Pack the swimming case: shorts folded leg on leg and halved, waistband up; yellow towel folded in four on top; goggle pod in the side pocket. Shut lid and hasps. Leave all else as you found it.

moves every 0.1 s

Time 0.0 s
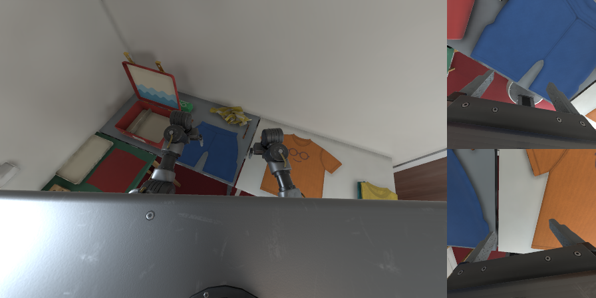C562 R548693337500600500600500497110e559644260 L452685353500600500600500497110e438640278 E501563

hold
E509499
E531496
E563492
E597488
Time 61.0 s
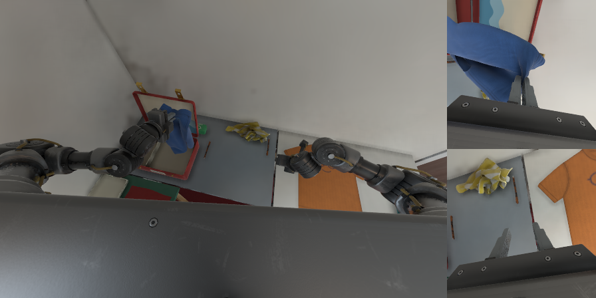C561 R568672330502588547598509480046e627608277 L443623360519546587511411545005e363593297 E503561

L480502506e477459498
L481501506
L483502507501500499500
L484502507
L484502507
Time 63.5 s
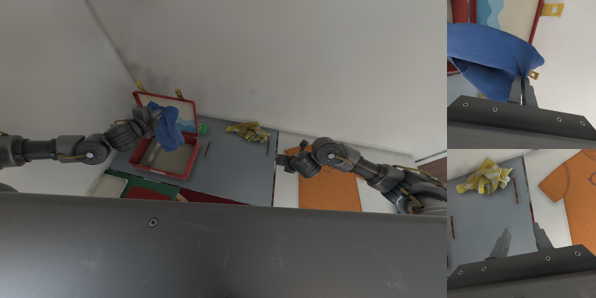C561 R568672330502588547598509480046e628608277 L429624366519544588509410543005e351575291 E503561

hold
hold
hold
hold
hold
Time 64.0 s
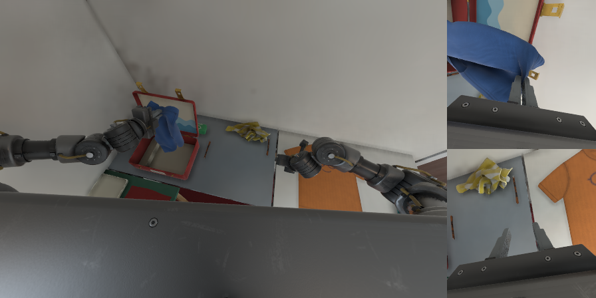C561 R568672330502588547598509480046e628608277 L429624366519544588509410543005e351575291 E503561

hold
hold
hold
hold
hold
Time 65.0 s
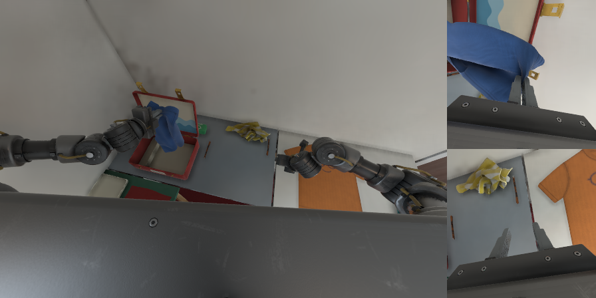C561 R568672330502588547598509480046e628608277 L429624366519544588509410543005e351575291 E503561

hold
hold
hold
hold
hold
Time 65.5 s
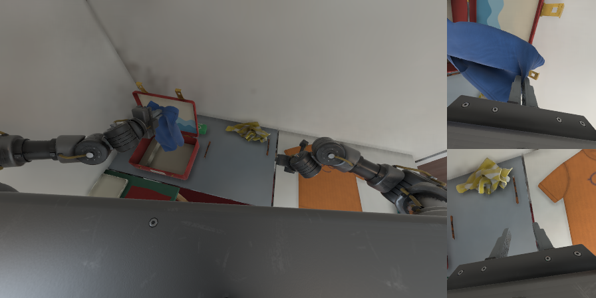C561 R568672330502588547598509480046e628608277 L429624366519544588509410543005e351575291 E503561

hold
hold
hold
hold
hold
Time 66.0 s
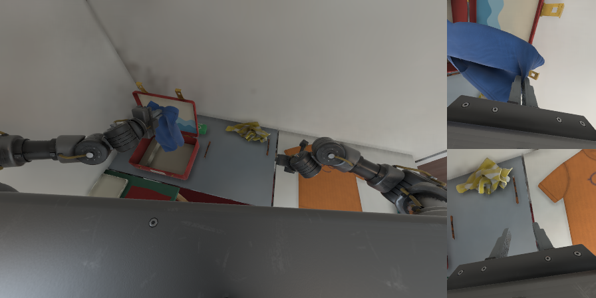C561 R568672330502588547598509480046e628608277 L429624366519544588509410543005e351575291 E503561

hold
hold
hold
L501492500500501500500
L501486500
L502481499500502500500
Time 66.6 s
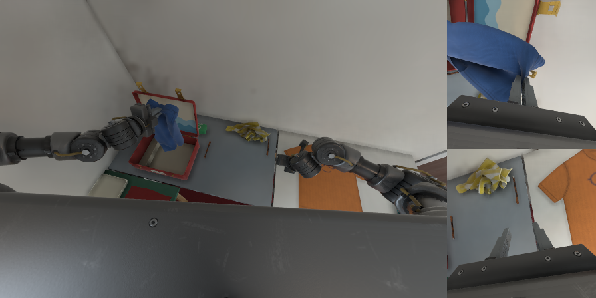C561 R568672330502588547598509480046e628608277 L429621366520544587510410543005e351573291 E503561

L502480499500502499500
L504481499500502499500
L505484499500502499500
L506491499500503499500e499488502
L509496498499504498500e501489505
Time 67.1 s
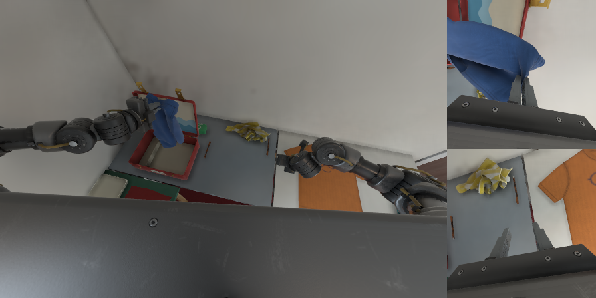C561 R568672330502588547598509480046e628608277 L431614366525544586510410543005e349566291 E503561

L516501496499504497500e508482518
L516501496499504498500e514469530
L511498497e520459534
L511498497499503500500e522461532
L517499494498503499500e523474528
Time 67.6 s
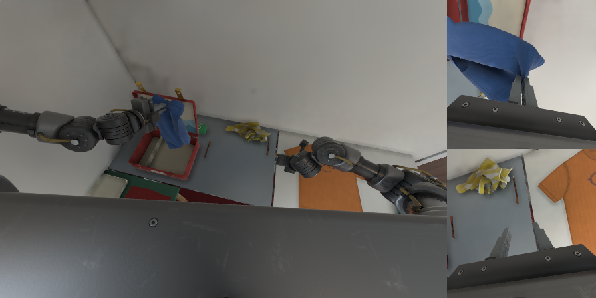C561 R568672330502588547598509480046e627608277 L438614364531545584511411544005e356552303 E503561

L524500491498504499500e520489525
L527500490499505498500e517500520
L530500490499505498500e516505519
L531500491499505498500e517505519
Re499499500 L531500491498505498500e520502519
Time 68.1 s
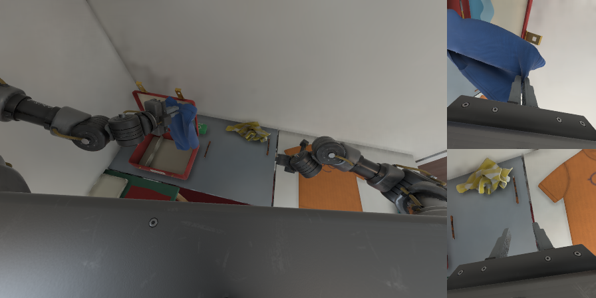C561 R568671330502588547598509480046e628608277 L452613359539547579512412546005e366549314 E503561

L531500490498505498500e520502520
L529499490499505498500e516509514
L528501490500504499500e513518510
Re500500500 L526501492500504500500e508523506
L525503492500503500500e509528506
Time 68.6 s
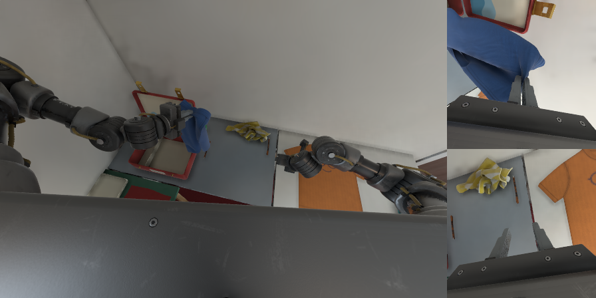C561 R568671330502588547598509480046e627608278 L466614355545547576514413546005e374554321 E503561

L525504492500503500500e512528506
L525507491501503500500e516530506
L525506492501503500500e516531506
L524506493501503500500e515530503
L522506493501503500500
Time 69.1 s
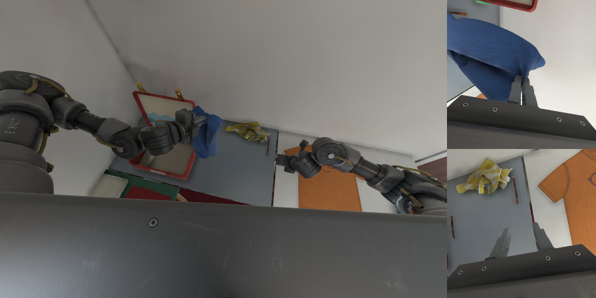C561 R568672330502588547598509480046e627608277 L478618351549548573517413545005e381569325 E503561

L520508493
L519508493501502499500
L519507494500503499500
R500500500 L518506495
L517506495500502500500
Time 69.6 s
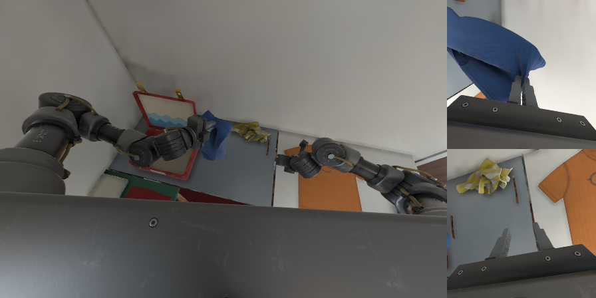C561 R568672330502588547598509480046e628608277 L488622347551548571518413545005e388583324 E503561

L515506494
L511504496501501500500
L506502497501501500500
hold
hold
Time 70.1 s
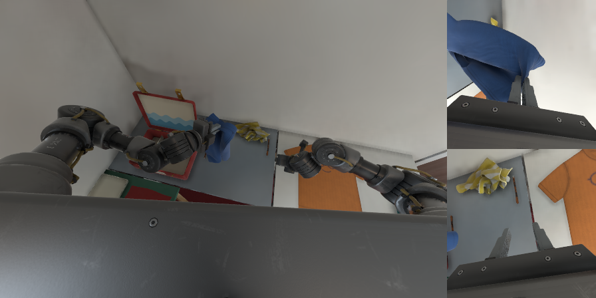C561 R568672330502588547598509480046e628608277 L492624346552547571519412544005e392592322 E503561

hold
hold
B496500500
B484500500
B468500500
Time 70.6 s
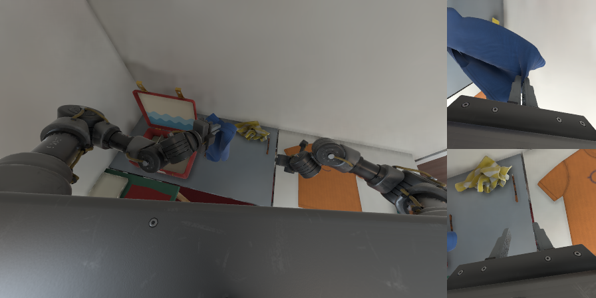C561 R568673329502589546598508480046e628608276 L491625345552548571519413545005e392591322 E503561

B455500500
B448500500
B447500500
B454500500
B468500500
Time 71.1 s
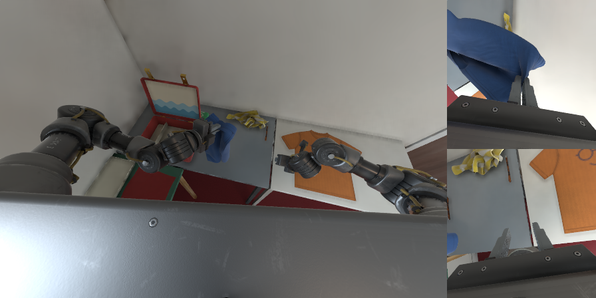C560 R568671331502588547598509480046e628608281 L491623347552547571519412543005e392592327 E503561

B484500500
hold
hold
hold
L500499499
